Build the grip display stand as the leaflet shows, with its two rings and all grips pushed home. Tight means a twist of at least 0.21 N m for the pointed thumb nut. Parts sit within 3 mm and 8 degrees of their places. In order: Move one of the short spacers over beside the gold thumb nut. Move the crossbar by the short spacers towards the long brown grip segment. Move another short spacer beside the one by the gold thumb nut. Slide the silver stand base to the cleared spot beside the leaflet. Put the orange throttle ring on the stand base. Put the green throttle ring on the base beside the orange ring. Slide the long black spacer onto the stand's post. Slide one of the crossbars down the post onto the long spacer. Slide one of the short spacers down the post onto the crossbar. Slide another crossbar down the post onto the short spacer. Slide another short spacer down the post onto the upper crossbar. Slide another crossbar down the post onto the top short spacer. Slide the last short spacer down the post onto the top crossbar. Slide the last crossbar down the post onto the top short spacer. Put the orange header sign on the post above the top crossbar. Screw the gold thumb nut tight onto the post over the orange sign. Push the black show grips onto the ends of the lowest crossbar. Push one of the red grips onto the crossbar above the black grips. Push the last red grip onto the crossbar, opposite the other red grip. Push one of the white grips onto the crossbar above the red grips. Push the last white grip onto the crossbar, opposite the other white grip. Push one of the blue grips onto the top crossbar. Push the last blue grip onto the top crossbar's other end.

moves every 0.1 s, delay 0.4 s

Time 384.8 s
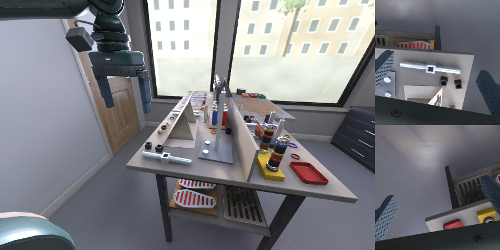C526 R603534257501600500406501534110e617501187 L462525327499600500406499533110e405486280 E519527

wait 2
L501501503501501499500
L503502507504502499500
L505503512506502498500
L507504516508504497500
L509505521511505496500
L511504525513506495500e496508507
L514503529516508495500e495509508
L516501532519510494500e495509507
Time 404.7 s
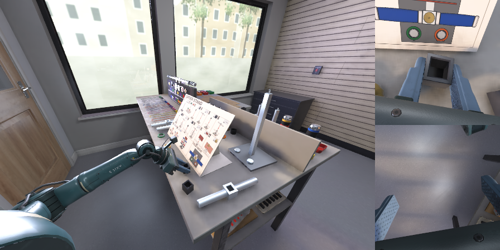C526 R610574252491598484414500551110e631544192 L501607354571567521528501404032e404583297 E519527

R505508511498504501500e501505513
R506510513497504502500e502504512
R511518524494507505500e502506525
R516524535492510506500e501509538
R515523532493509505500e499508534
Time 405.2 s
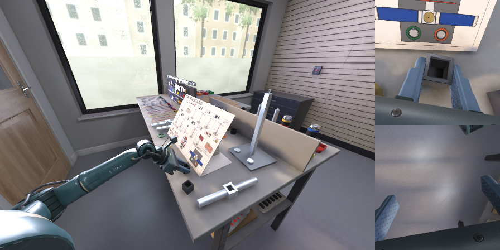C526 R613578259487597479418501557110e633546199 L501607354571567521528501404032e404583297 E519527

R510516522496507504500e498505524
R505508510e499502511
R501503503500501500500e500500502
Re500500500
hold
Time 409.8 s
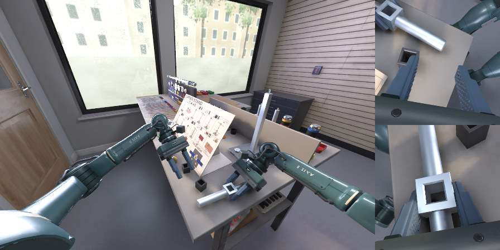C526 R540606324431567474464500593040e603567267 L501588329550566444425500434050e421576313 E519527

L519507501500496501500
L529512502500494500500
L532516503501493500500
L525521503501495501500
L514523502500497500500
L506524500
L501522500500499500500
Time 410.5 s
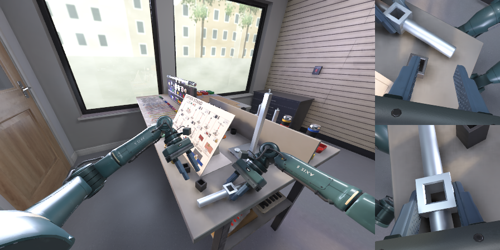C526 R540606324431567474464500593040e603567267 L509591330552566446428500430046e426578314 E519527

L500518500
L500514501
L500507500
hold
hold
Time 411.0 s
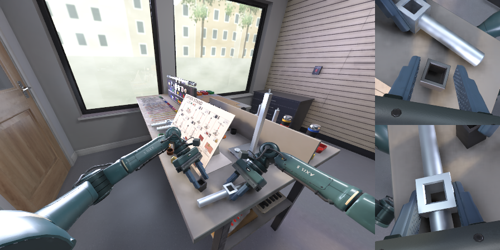C526 R540606324431567474464500593040e603567267 L516603330554567449432500427046e429583312 E519527

L500500500500500500460
L500500500500500500460
L500500500500500500460
L500500500500500500466
hold
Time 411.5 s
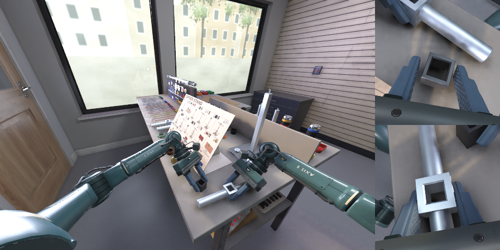C526 R540606324431567474464500593040e603567267 L516607330554567450432500426046e429584311 E519527

hold
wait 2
L500490500
L499479501
L493473504
L485473509
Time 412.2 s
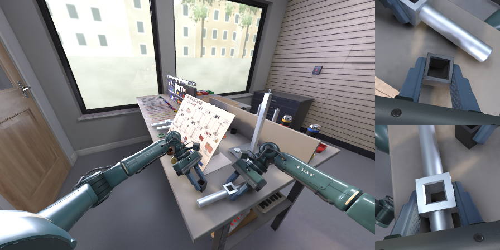C526 R540606324431567474464500593040e603567267 L516607330554567450432500426032e429584311 E519527

L471476517
L459480525
L454485529
L455491527e482482501
L467509520e484487499
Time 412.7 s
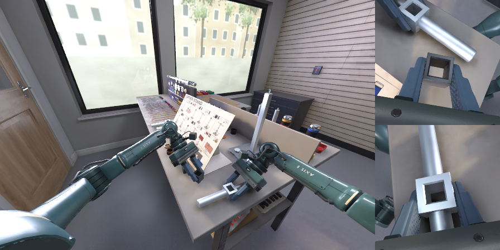C526 R540606324431567474464500593040e603567267 L511595333554567450432500426032e428580313 E519527

L480527513e491498497
L492529506
L498522502
L500517500
L500515500
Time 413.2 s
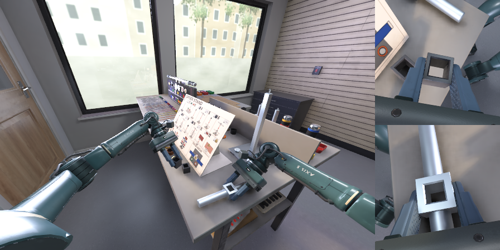C526 R540606324431567474464500593040e603567267 L490593346555567450432500426032e418571314 E519527

L500513500
L500512500
L500507500
hold
hold
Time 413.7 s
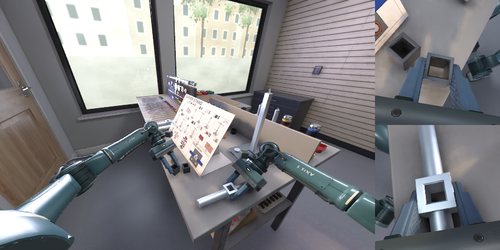C526 R540606324431567474464500593040e603567267 L489604347554567450432500427032e418574312 E519527

R500490500 L500500500500500500514
R501479499
R503470492
R507467482 L500498500
R513472468e529488476 L500491500
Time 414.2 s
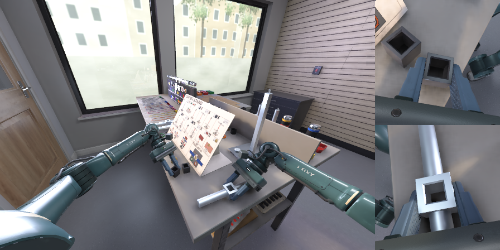C526 R540606324431567473464500593040e603567267 L488607347554567450432500426032e418575312 E519527

R517479456 L500482500
R518483450 L500473499
R518484449 L499468499
R518484449 L499463500
R519484449 L500462499
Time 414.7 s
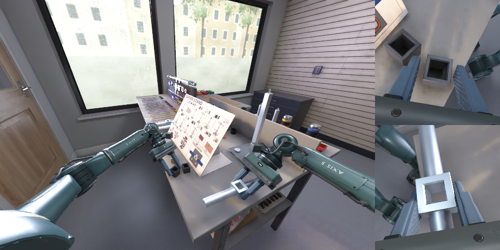C526 R544592313431568474464500593040e612561261 L489604347554567450432500426046e418574312 E519527

R518484452 L500469499e499485505
R516486456 L500480499e497485504
R512489467 L500490500
R508493479
R504496490
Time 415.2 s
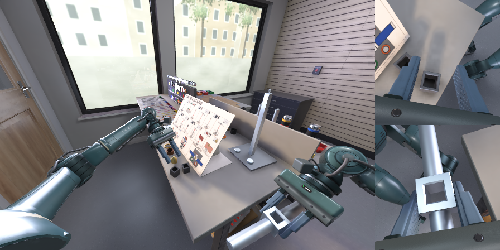C526 R554583285431568474465499594040e627558237 L488586347554567450432500426046e417568315 E519527

hold
hold
hold
hold
B500498502
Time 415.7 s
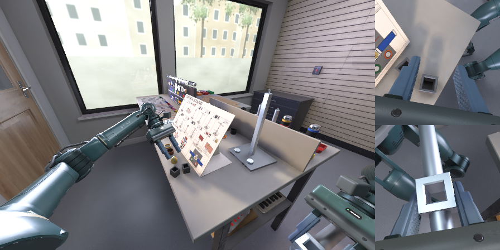C526 R558580272431568474464500593040e632554222 L488582347554567450432500426046e417564316 E519527

B500495504
R501499500500500501500 B500492507
B500489509
R500499500 B500487511
B500485513
B501483515
B501480517
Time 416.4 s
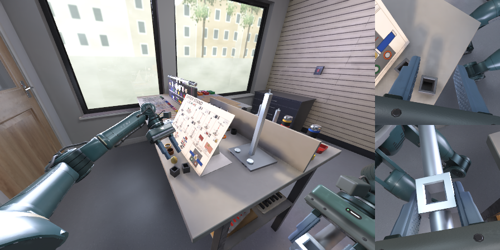C526 R558580272431567474464500593040e632554222 L489582347554567450432500426046e417565316 E519527

B501478518
B500476520
B500474523
B501472524
B501470525
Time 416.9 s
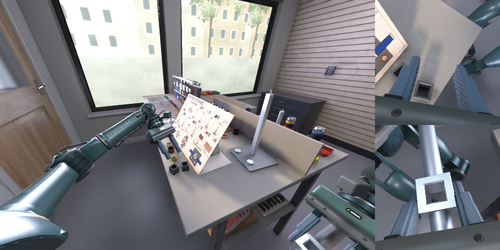C526 R558580272431567474464500593040e632554222 L489582347554567450432500426046e417565316 E519527

B501468527
B501467529
B501466530
B502464530
B502463531
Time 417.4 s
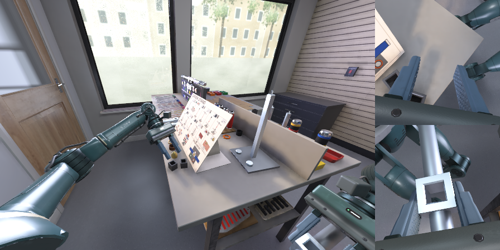C526 R558580272431567474464500593040e632554222 L488582347554567450432500426046e417565316 E519527

B501462532
B501462533
B501461533
B502461533
B502461534
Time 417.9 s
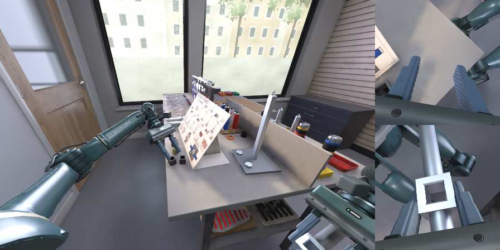C526 R558580272431567474464500593040e632554222 L488582347554567450432500426046e417565316 E519527

B502461534
B501460534
B501461533
B501462533
B502462532
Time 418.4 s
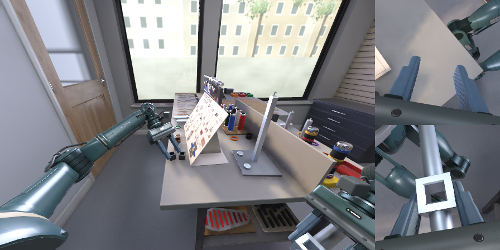C526 R558580272431567474464500593040e632554222 L488582347554567450432500426046e417565316 E519527

B502463532
B501464531
B501465530
B501466529
B501468527
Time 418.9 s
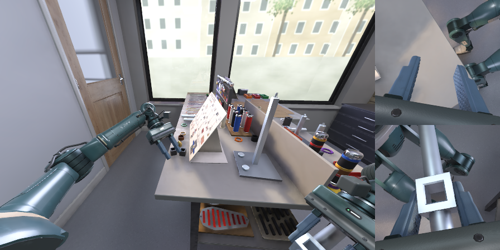C526 R558580272431567474464500593040e632554222 L489582347555567450432500426046e417565316 E519527

B501469526
B501471525
B501473523
B501475521
B501477520
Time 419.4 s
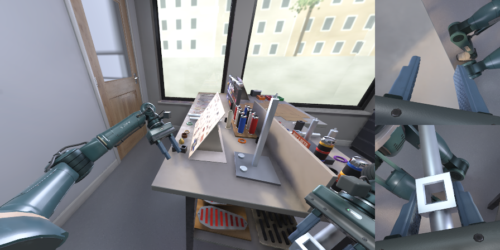C526 R558580272431567474464500593040e632554222 L488582347554567450432500426046e416565316 E519527

B500479518
B500482516
B500484514
B500486512
B500488509
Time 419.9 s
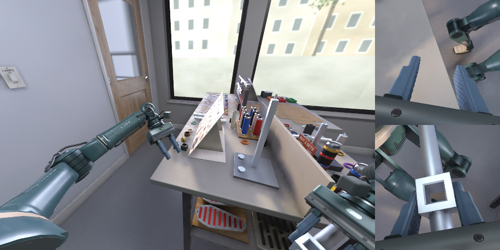C526 R558580272431567474464499593040e632554222 L488582347554567450432500426046e417565316 E519527

B500491507
B501494505
B501497503
hold
hold
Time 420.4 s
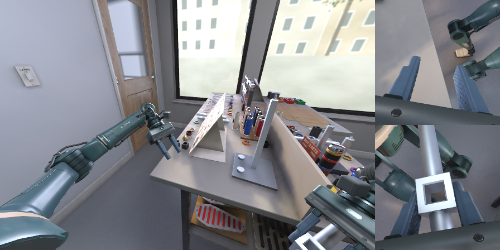C526 R558580272431567474464499593040e632554222 L488582347554567450432500426046e417565316 E519527

R500491500 L511501499500493500500
R500481500 L525502499500485500500
R500470500 L538503499500478500500
R500462501 L547503499500472500500
R500459501 L551504499500469500500
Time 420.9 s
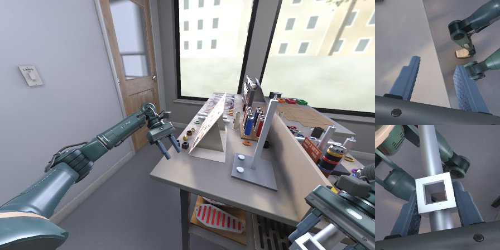C526 R558580272431567474464500593040e632554222 L488582347554567450432500426046e417565316 E519527

R500461500 L551504500500468500500
R500470500 L550505500500468500500
R500481501 L550504500501468499500
R500491501 L549504500501468499500
L548504500500468500500
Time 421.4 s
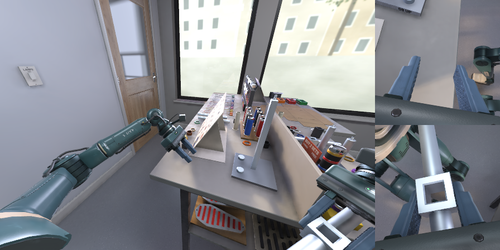C526 R558563272431567474464499593040e632550225 L510584347570568477469499405046e416568314 E519527

R500499500 L548503501500468500500e551510510
L548503501501468500500
L547504500501467500500
L545503500501467500500
L544503499501468500500e573494493
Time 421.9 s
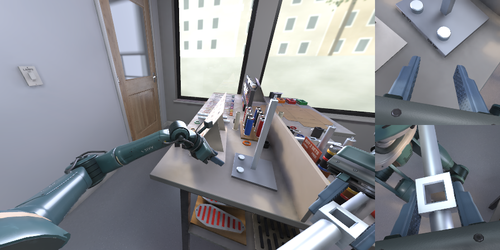C526 R558554272431567474464500593040e632547228 L537586346571568520528499404046e428571318 E519527

L542503498501470500500e569479493
L532502498501476500500e555474493
L521501500501483500500e538478493
L510500500500491500500
hold
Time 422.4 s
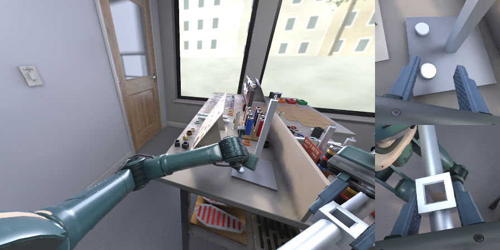C526 R558554272431567474464499593040e632547228 L562588346547567557577499436046e464574318 E519527

hold
L503508506501500500488e501496501
L507515512e503492501
L508517514500501501500e503490501
L507516514e504492500
